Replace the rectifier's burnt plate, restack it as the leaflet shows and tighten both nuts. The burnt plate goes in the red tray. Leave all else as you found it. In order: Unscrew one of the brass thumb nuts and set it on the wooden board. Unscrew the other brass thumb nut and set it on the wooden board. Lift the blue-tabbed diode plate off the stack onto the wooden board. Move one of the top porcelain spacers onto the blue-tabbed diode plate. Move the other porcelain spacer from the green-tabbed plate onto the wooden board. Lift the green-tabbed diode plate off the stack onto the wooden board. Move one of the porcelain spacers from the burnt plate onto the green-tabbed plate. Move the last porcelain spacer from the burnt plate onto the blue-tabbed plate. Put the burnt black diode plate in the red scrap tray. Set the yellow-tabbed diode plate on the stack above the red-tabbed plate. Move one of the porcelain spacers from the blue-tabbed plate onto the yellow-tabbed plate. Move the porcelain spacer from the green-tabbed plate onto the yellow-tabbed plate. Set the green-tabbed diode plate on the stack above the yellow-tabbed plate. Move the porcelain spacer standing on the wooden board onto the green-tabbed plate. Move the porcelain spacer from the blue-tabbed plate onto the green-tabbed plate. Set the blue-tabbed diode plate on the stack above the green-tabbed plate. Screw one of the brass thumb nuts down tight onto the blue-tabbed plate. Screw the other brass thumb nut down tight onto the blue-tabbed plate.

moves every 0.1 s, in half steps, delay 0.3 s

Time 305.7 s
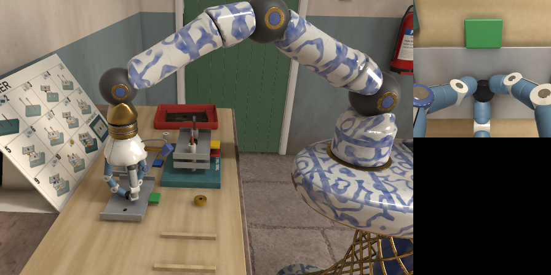C527 R458609401500600500446500416016t500486646i514508646m485509646e531517425

R545418548
R549426555
R555434562501498498500
R559444567i483492491m517491491
R564454570
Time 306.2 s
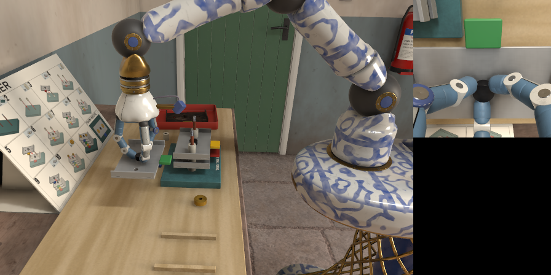C527 R467587410500600499447499415016t500486646i514508646m485509646e545501432

R567466572
R567476572
R560496568501498498500
R550514558
R530524535
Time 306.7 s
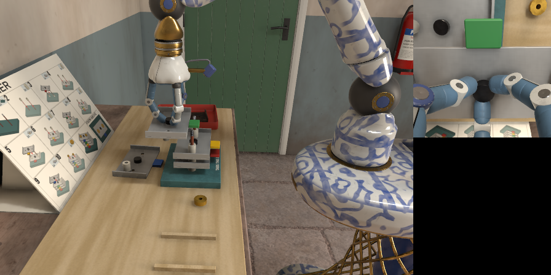C527 R484575429500600500447500415016t500486646i514508646m485509646e563488439

R514524515
R505514503
R502504501500500500500
hold
hold
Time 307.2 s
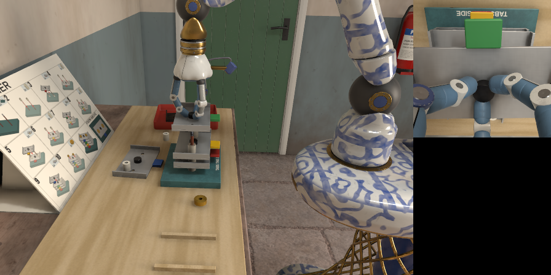C527 R493579439500600500448500414016t500486646i514508646m485509646e568486441

hold
R500500500
R502504501500502500500
R502508504500504500500t500511494i483492490m518491490
R501508503
R500510500
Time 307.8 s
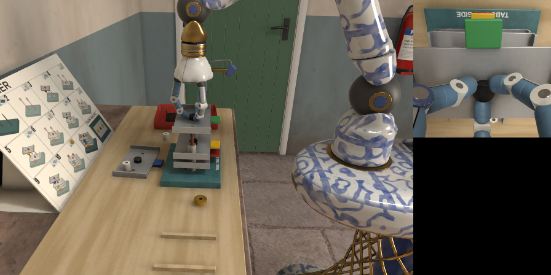C527 R493580439500600500448500415016t500486646i514508646m485509646e568486441

R500510500
R500510500
R502510501
R500510500
R500510500
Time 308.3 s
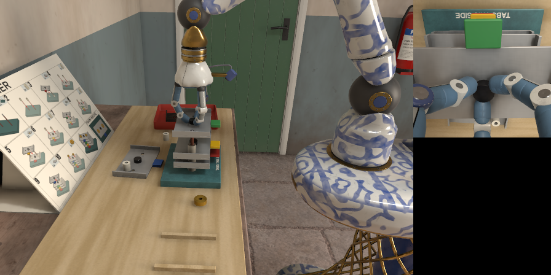C527 R493583439500600500447500415016t500486646i514508646m485509646e567486441

R500510500
R500508500
R500508500
R500510500
R502510501
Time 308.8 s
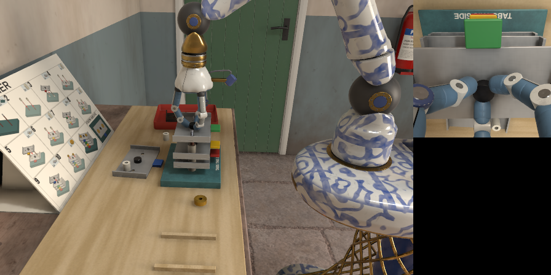C527 R493586439500600500447500415016t500486646i514508646m485509646e566487441

R502510501
R500510500
R500510500
R500510500
R500508500
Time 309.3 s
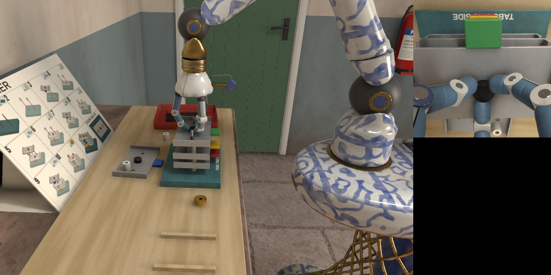C527 R493589439500600500447500415016t500486646i514508646m485509646e564487441

R500504500
hold
hold
Rt500506498i491496496m510496496
Rt500499500i499500500m501500500
Ri501500500m499500500
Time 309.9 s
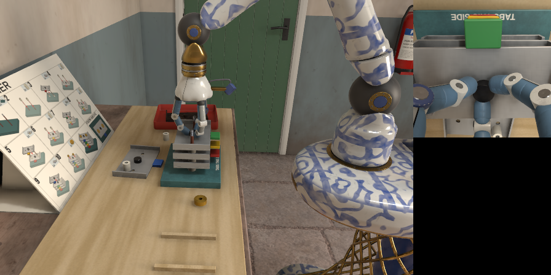C527 R493591439500600500447500415018t500485646i515509646m485509646e564488441

R500498500t500499500i501501500m499501500
R500490500t500498499i501501499m498501499
R500476500t500498499i502501499m498501499
R496454509500504500500t500491500i507504500m493504500
R488438521500508500500t500491501m494503501
R471444546500508500500
R458464568500510500500
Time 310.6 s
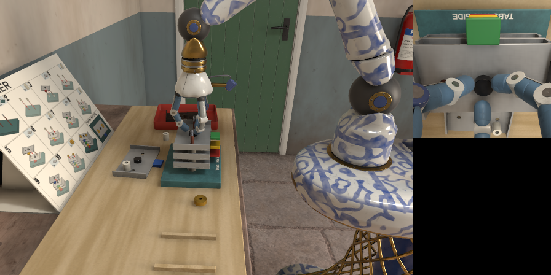C527 R493586440500600500446500416026t500480646i518510646m481511646e566487441

R450494584500510500500
R448518588500512500500t500499500
R449540586500512500500
R451554583500512500500
R455568576502510501500
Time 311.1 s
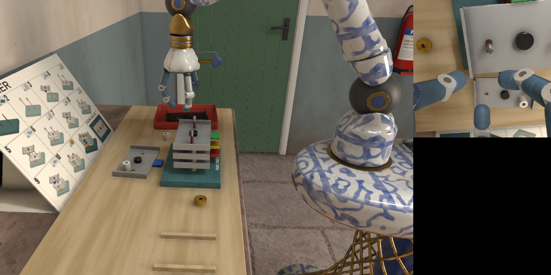C527 R482579458501600500438500422037t500473646i523513646m477513647e558492447

R461578565502510501500
R471584550501512503500
R479584534501510503500
R488566518502508501500
R496542507
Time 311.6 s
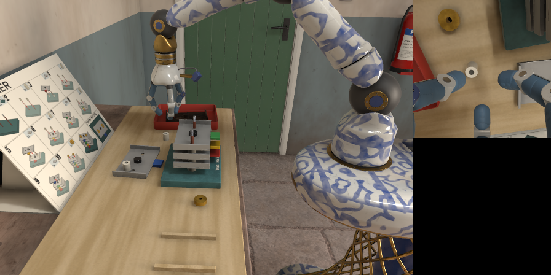C527 R471598477501600499430500428038t500473646i523513646m477513647e543506457

R499520502
hold
hold
hold
R501510498t500502500i498499500m503499500
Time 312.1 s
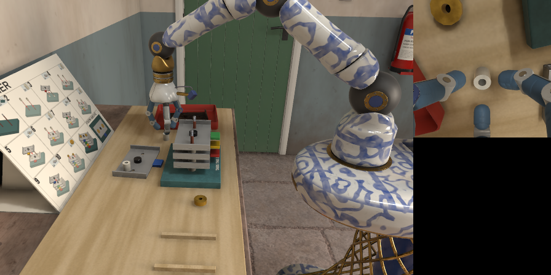C527 R469608480501600500428500431038t500473646i523513646m477513647e539511459

R501522498t500505500i496498500m504498500
R501528498m505497500
R500526500t500505500i496498500m504497500
R500514500t500505500i496498500m505497500
R500506500t500505500i496498500m505497500
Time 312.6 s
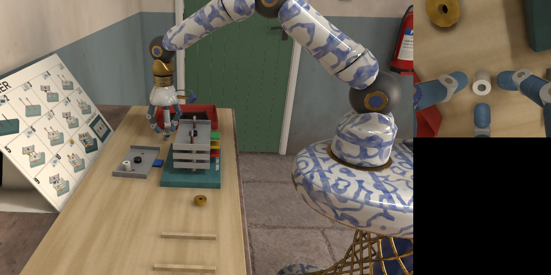C527 R469612479501600500428500431031t500477646i521512646m480512647e538512459

Rt500505500i496498500m505497500
Rt500505500i496498500m505497500
Rt500505500i496498500m505497500
Rt500501500i499499500m502499499
Rt500503498i495497497m506497496
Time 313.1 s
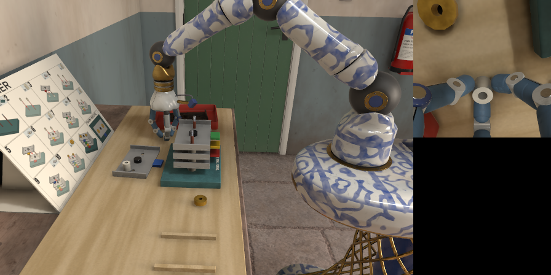C527 R469614479501600500428500431017t500484647i516509647m486508647e538513459

R500498500t500506496i491494495m510494494
R500494500t500509495i489493493m512494493
R500484500t500508496i489494494m511494494
R502460497
R506436492
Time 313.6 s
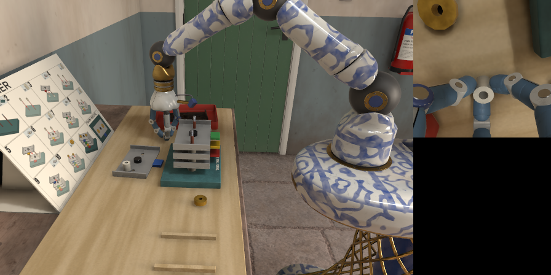C527 R469614479501600500428500431014t500485646i515508646m488506646e538513459

R517418478m511495495
R526410465
R537410453500500500500
R544420443
R549430434
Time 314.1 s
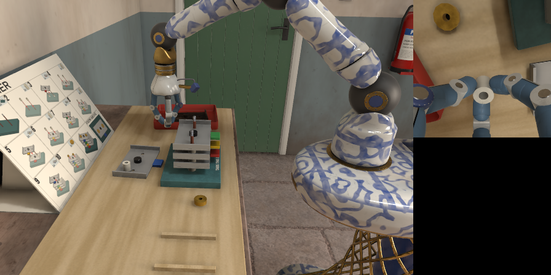C527 R472596475500600500428500431014t500485646i514508646m488506646e546503455

R553438429
R554452431
R551470436
R536492454
R520508475
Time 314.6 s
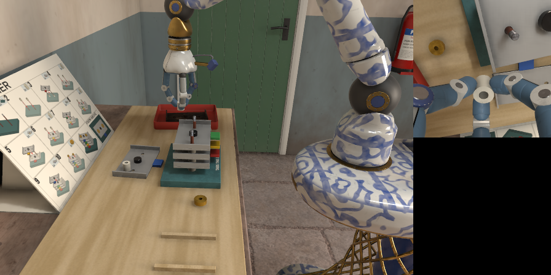C527 R486578458499600500428500431014t500486646i514509646m488506646e562489446

R508510488t500506498i492494496m509498496
Rt500505498i493495496m507499496
hold
Rm507498497
hold
